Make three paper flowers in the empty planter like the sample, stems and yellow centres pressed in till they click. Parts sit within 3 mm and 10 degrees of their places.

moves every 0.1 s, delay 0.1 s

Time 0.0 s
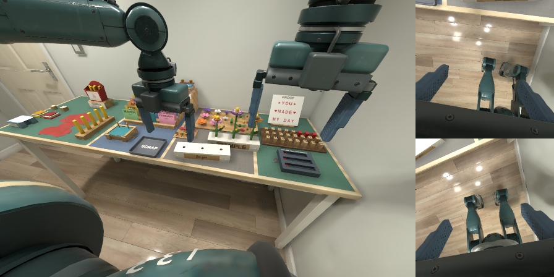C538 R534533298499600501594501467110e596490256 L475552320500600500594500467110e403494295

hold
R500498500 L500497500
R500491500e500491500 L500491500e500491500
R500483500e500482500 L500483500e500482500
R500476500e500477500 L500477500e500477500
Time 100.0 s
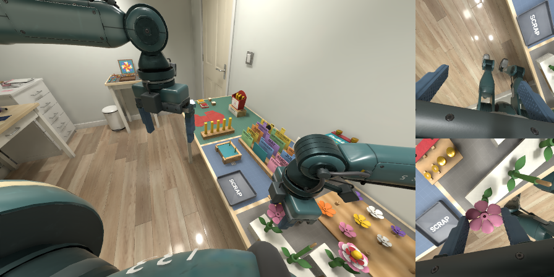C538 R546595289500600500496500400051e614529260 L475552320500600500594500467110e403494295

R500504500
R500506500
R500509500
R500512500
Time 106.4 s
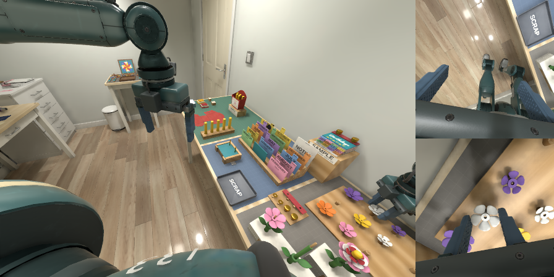C538 R650623305500600500473500404043e628545237 L475552320500600500594500467110e403494295

R459477493500508500500
R454480492500507500500e505486485
R452482491500507500500
R451483492499508501500
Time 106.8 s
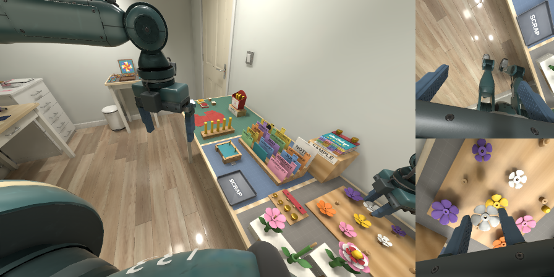C538 R634613302501600501464501407043e631539229 L475552320500600500594500467110e403494295

R450486492499508501500
R450487492500507500500
R450488491500507500500
R450488492500508501500
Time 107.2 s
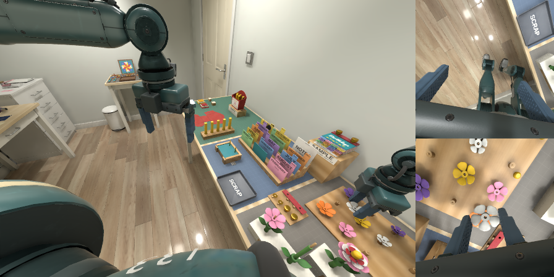C538 R612607298501600501454501411043e631536227 L475552320500600500595500467110e403494295

R450488492500508501500
R449488492500508500500e496491515
R449488492500508500500
R450489492499508501500
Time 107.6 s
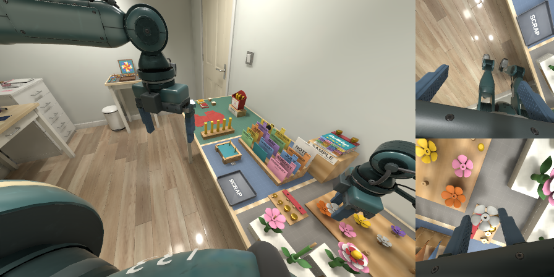C538 R591601295501600501444501417043e630534232 L475552320500600500595500467110e403494295

R450489492499507501500
R450488491500507500500
R452487492500508500500
R455488493500508500500
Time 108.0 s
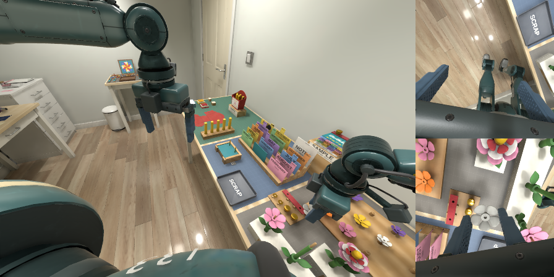C538 R571597292500600500436500423043e625531243 L475552320500600500594500467110e403494295

R463490494
R474492495e489492517
R487496497e493494509
R496499499
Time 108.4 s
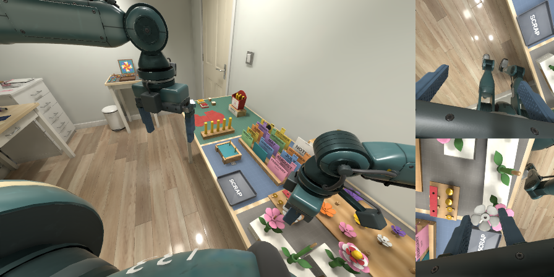C538 R553592288501600501430501429043e619528254 L475552320500600500594500467110e403494295

hold
hold
R496501502
R491503503
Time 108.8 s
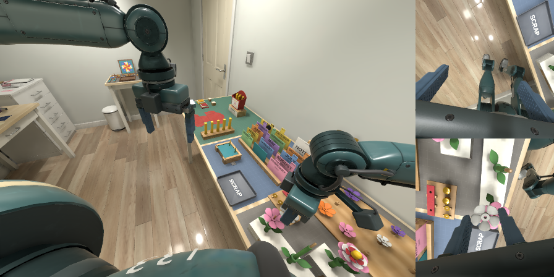C538 R552592288501600500430501429043e618528254 L475552320500600500594500467110e403494295

R488505503
R488506502
R491506501
R494506501
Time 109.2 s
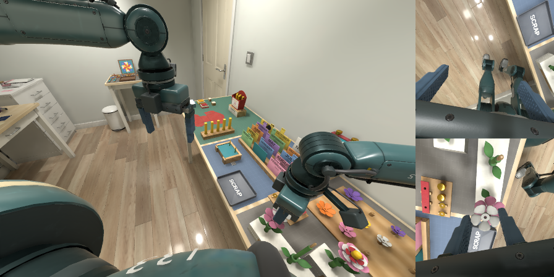C538 R547594289501600500430501429043e615529259 L475552320500600500595500467110e403494295

hold
R499502501
R500504500
R500506500
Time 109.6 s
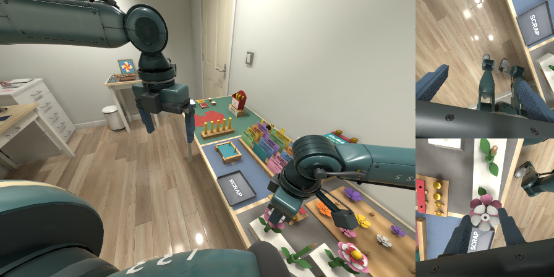C538 R546595289501600500430501429043e614530260 L475552320500600500594500467110e403494295

R500507500
R500508500
R500507500
R500506500
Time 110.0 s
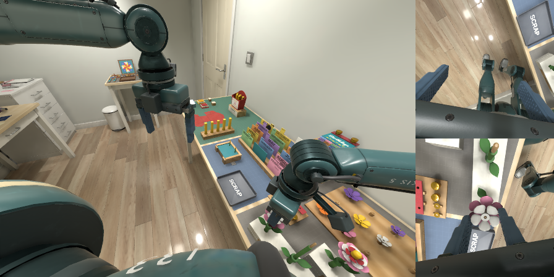C538 R546598289500600500430500429043e614531261 L475552320500600500594500467110e403494295

hold
hold
hold
R500500500500500500507
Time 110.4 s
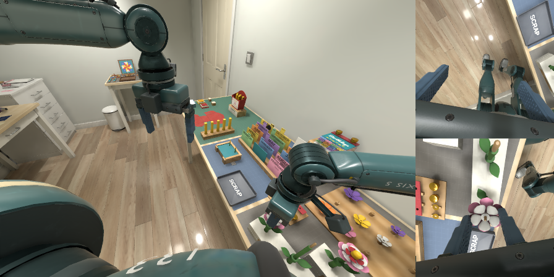C538 R546600289500600500430500429043e614532261 L475552320500600500594500467110e403494295

hold
hold
hold
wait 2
R502488500
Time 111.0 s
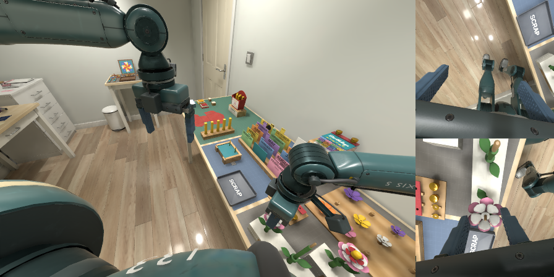C538 R546600289500600500430500429050e614532261 L475552320500600500594500467110e403494295

R506476500
R517472497500501500500
R530474494500501500491
R542481490500501501500
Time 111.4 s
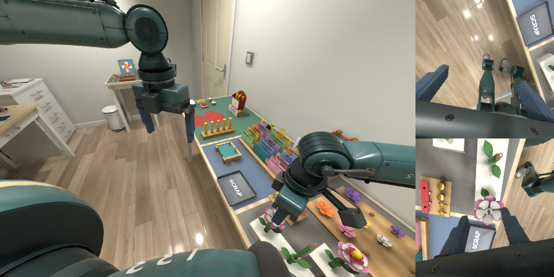C538 R548593289500600500430501429050e617528257 L475552320500600500594500467110e403494295

R549489486e526497449
R551497483499501500500
R550502482
R549506480500501500500
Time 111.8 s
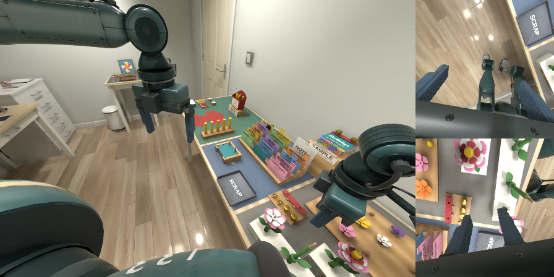C538 R569586284499600500429500430041e628527236 L475552320500600500594500467110e403494295

R548508478500501500500
R547510477
R546512476
R545515475500501500500
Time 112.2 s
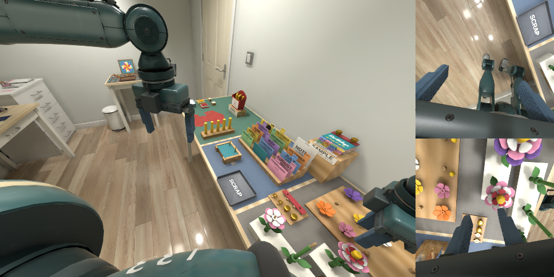C538 R590590275499600500428500431041e633533212 L475552320500600500594499467110e403494295

R544517474500502500500
R541520473
R539523473
R536527473500501500500
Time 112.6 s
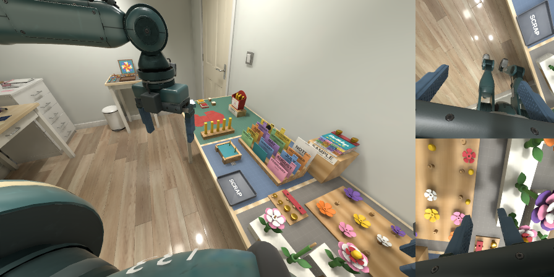C538 R609597263499600501427500432041e630538191 L475552320500600500594499467110e403494295

R533532474
R526537477e491504480
R520539481499501499500e494503489
R512535488e499501498
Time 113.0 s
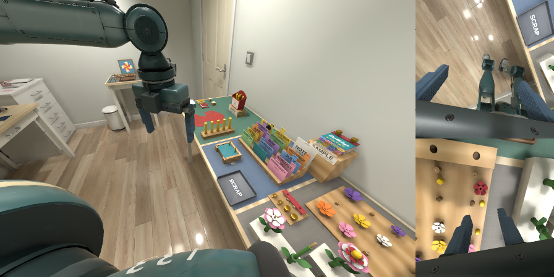C538 R623610253499600501426499433041e626540179 L475552320500600500595500467110e403494295

R505527495e501500503
R501515498500500500500
hold
hold
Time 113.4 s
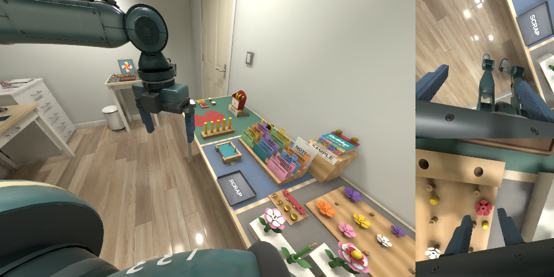C538 R626622249499600500426499433041e626541179 L475552320500600500594500467110e403494295

hold
hold
R500507501
R501514502501500499500
R501519501
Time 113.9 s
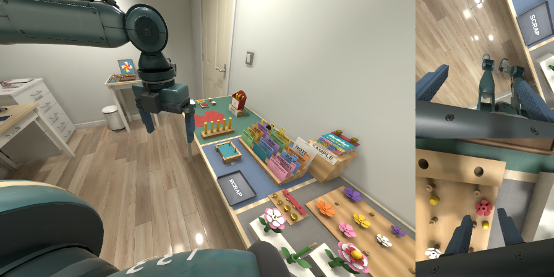C538 R626623249499600500425499433041e626541179 L475552320500600500594500467110e403494295

R500520500
R500515500
R500509500
hold
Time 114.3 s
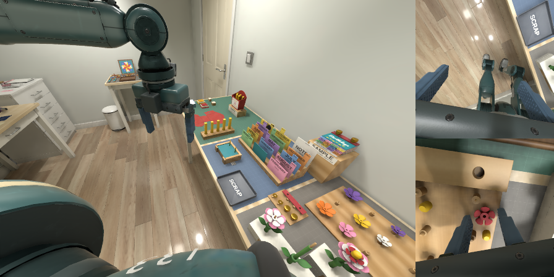C538 R626631249500600501426500433041e628541183 L475552320500600500594500467110e403494295

hold
hold
R500500500500500500497
R500500500500500500496
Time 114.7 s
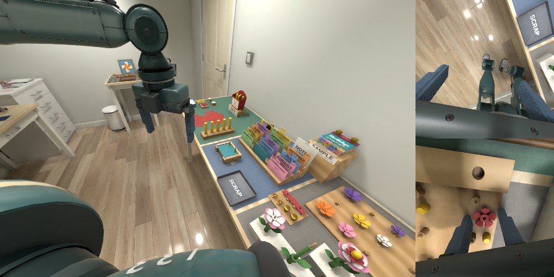C538 R626632249500600501426501433040e628541183 L475552320500600500594500467110e403494295

hold
R500500500500500500497
hold
R500500500500500500497
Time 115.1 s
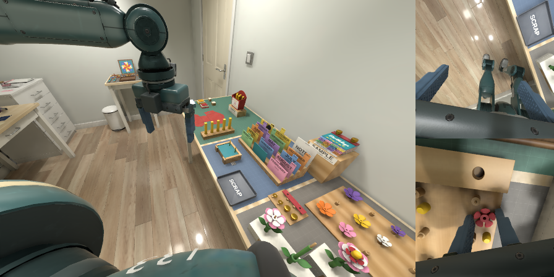C538 R627632249500600501426501433032e628541183 L475552320500600500594500467110e403494295

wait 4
R500488501500500500496
R499475503500500500509
R495464508
R492458515500499500500
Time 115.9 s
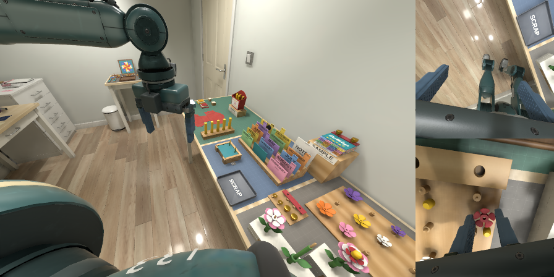C538 R626628250500600501425501433032e627540181 L475552320500600500594500467110e403494295

R488457522
R483459528499499500500
R477464531499499500500
R473469533500499500500
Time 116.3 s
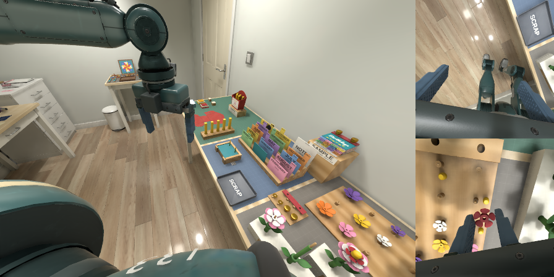C538 R621609259500600501426501432032e628540185 L475552320500600500594500467110e403494295

R469474533
R465479532500499500500e507490542
R461484530e504487546
R457488527500499500500
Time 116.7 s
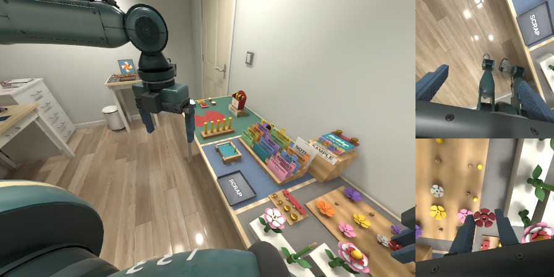C538 R610598271500600500427501432032e632537201 L475552320500600500594500467110e403493295

R454493522
R451497518500499501500
R449500513
R448502509501499501500
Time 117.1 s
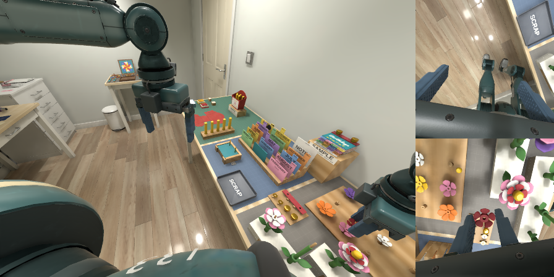C538 R588593282501600500428500431032e632532222 L475552320500600500594500467110e403494295

R447504505501499500500e487494545
R448503504500499500500e484494546
R449500504500499500500e478494547
R453498504e477494542
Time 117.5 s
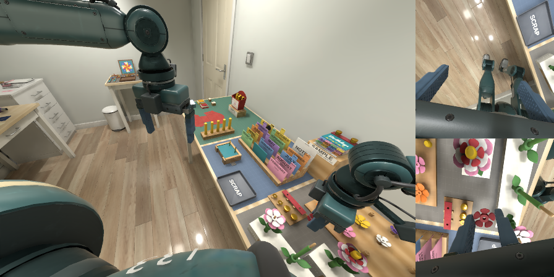C538 R565595285501600500429501429032e626531242 L475553320500600500594500467110e403494295

R463494506
R474493507
R486496504500499501500
hold
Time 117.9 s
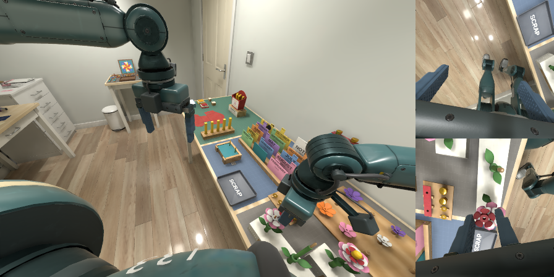C538 R549593287501600500429501429032e617528257 L475552320500600500594500467110e403494295

hold
hold
R498502502
R496505504
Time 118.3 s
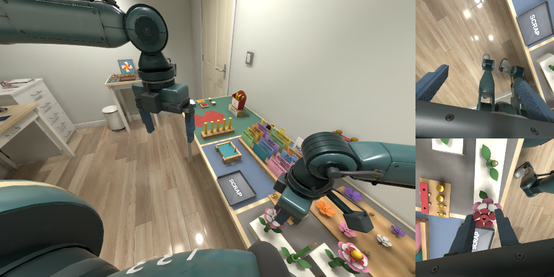C538 R548592287500600500430500429032e616528257 L475552320500600500594500467110e403494295

R495507504
R496508502
R498506501
R499504501
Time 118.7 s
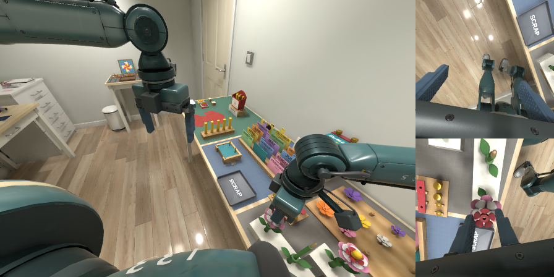C538 R546594289500600500430500429032e615529260 L475552320500600500594500467110e403494295

R500504500
R500506500
R500507500
R500507500
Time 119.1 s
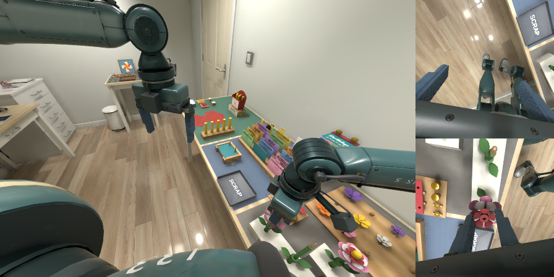C538 R546597289500600500430500429032e614530260 L475552320500600500594500467110e403494295

hold
hold
R500500500
hold
R500500500500500500510
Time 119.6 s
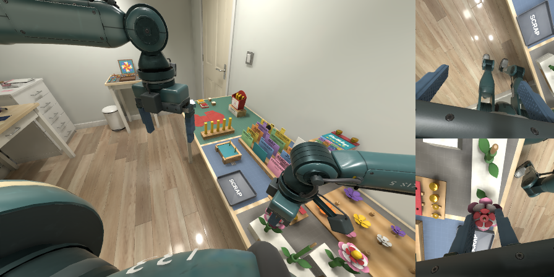C538 R546599289500600500430500429032e614531260 L475552320500600500594500467110e403494295

R500500500500500500508
hold
hold
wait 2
R502490501
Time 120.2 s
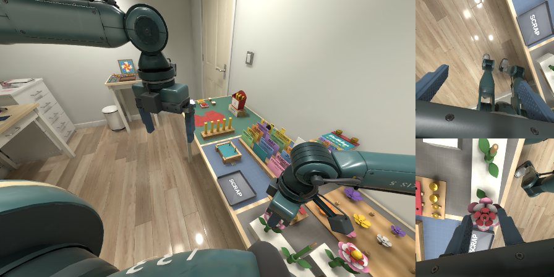C538 R546599289500600500430500429040e614531260 L475552320500600500594500467110e403494295

R507481502
R520480503500499500500
R533486504500499500483
R544494504500499500500
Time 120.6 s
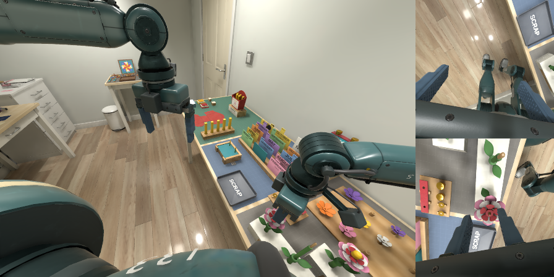C538 R550593290500600501430500428040e617529257 L475552320500600500594500467110e403494295

R549502502500498500500e521502463
R550509498
R549513496500498500500
R548518494499498500500
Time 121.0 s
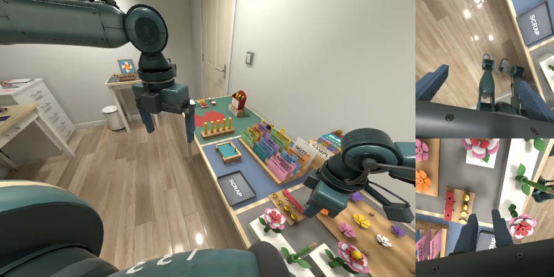C538 R570593291500600501432500427023e626530241 L475552320500600500594500467110e403494295

R547520492500498499500
R545523489500498499500
R543525487
R541527486500498500500
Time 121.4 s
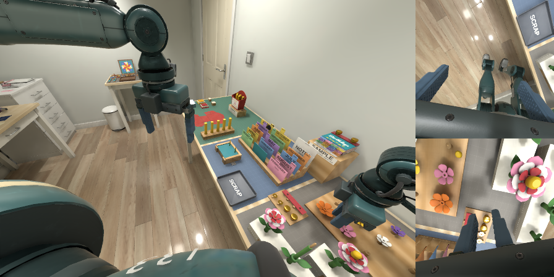C538 R590602287500600500434500425023e631535225 L475552320500600500594500467110e403494295

R539528484
R536530483500498500500
R532530484
R523526487
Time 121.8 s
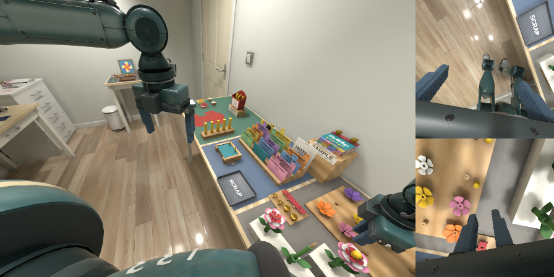C538 R607614281500600500436500423023e633539213 L475552320500600500594500467110e403494295

R514520491
R507511495
hold
hold
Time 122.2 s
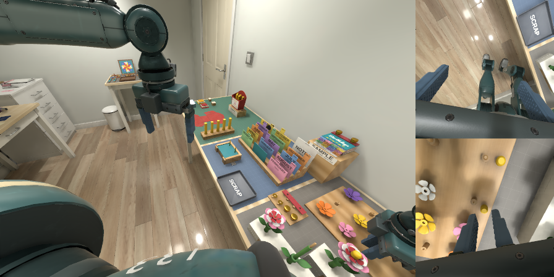C538 R614623276500600500437500423023e633541208 L475552320500600500595500467110e403494295

hold
hold
hold
R499500501
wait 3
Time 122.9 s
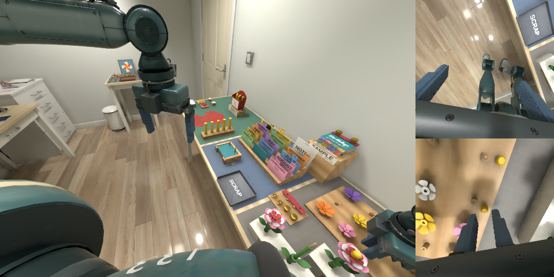C538 R614623277500600500437500423023e633541209 L475552320500600500594500467110e403494295

R500506501500499500500e500499506
R499513501e500500508
R500517501
R500518500
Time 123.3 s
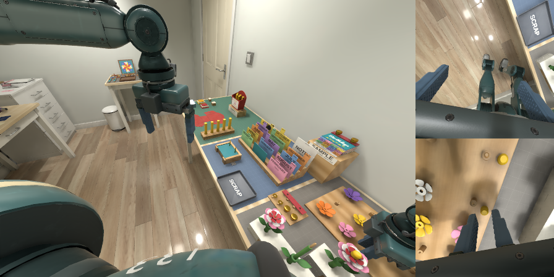C538 R614626277500600500437500422023e633541210 L475552320500600500594500467110e403494295

R500514500
R500509500
R500504500
hold
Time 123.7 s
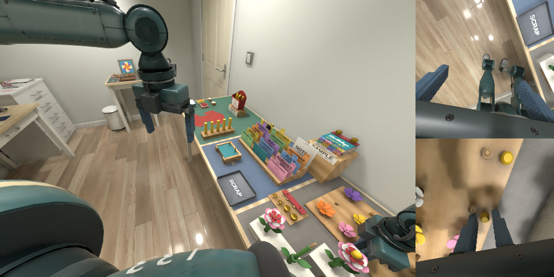C538 R614631277500600500437500422023e633543212 L475552320500600500594500467110e403494295

hold
R500500500500500500477
hold
hold
hold
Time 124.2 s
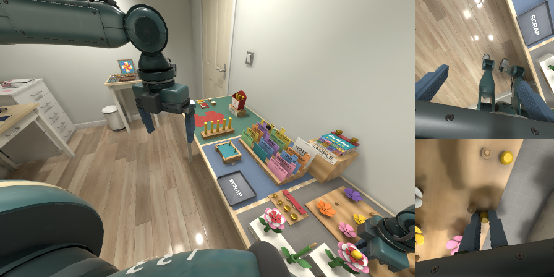C538 R614631277500600500437500422014e633543212 L475552320500600500594500467110e403494295

hold
hold
R500488500
R499475501500499500500
R493464505500494500500
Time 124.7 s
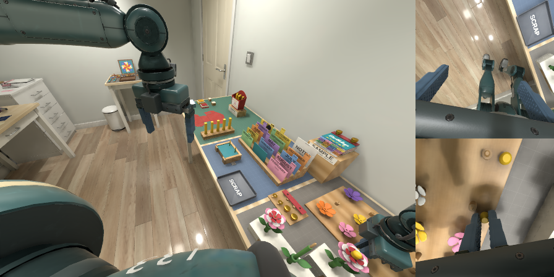C538 R614628277500600500437500422013e633542212 L475552320500600500594500467110e403494295

R485460510499488500500
R475463515499484500500
R467468518500483500500
R462474518500483500500e497489529
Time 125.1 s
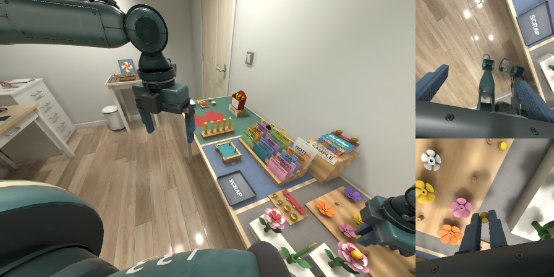C538 R606612282500600500453500412013e633539213 L475552320500600500594500467110e403494295

R458478516500484500500
R455482514500484500500
R454485511500483501500
R453488507500483501500
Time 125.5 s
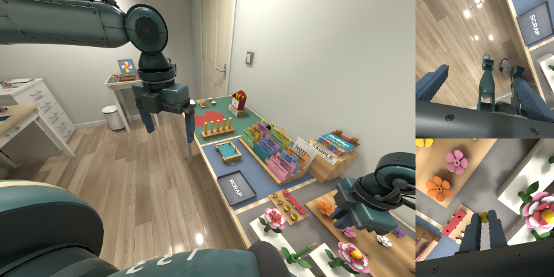C538 R587603288501600500476500403013e631535226 L475552320500600500594500467110e403494295

R451488504500483500500e489491535
R451489501500484500500e485490537
R451489499500484500500e483492537
R454488497500484501500e481493534
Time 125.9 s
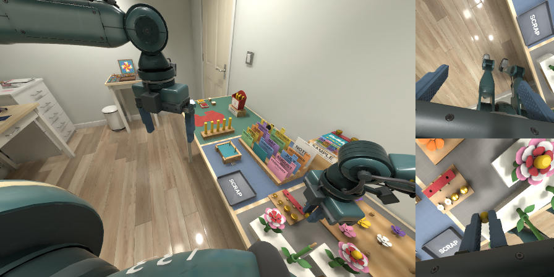C538 R569598289501600500498500400013e626532242 L475552320500600500594500467110e403494295

R457487497500484501500e479490532
R466488499500490501500e482491525
R476490501e486494518
R488494501e491498510
